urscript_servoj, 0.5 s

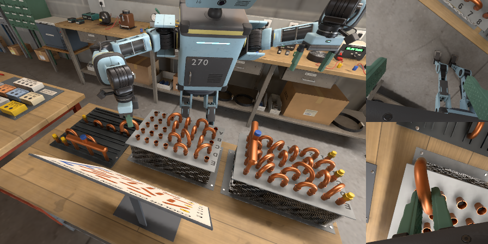R joints 96 60 -74 95 -96 96 -66, 501 -380 219, 1 0 -100, -99 -17 -1, 14. L joints 142 60 -95 104 114 -110 48, 409 331 440, 0 0 -100, 0 -100 0, 110. Torso joints 473. Base. Camera 1027 -199 705, -74 6 -67, 4 100 5
servoj([1.6753, 1.0431, -1.2895, 1.6516, -1.6682, 1.6765, -1.1482]) # right
rq_move(222) # right
servoj([2.4823, 1.0426, -1.6572, 1.8202, 1.9876, -1.9172, 0.8379]) # left
rq_move(0) # left
set_torso([0.473])
set_base([0.000, 0.000, 0.0000])

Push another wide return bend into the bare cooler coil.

servoj([1.6998, 0.8256, -1.3005, 1.6353, -1.6810, 1.7120, -1.1900]) # right
rq_move(254) # right
servoj([2.4841, 1.0426, -1.6558, 1.8205, 1.9888, -1.9179, 0.8391]) # left
